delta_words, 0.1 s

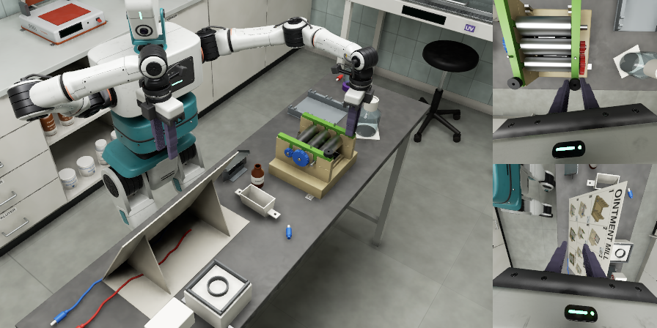R -208 806 963, 1 100 0, 72 -1 -69, 40. L 344 958 1248, 0 100 0, 48 0 88, 27. Base. Camera 1122, 0 66 75, 100 0 0

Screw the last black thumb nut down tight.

R left 1 L right 0 cw 12 close 27
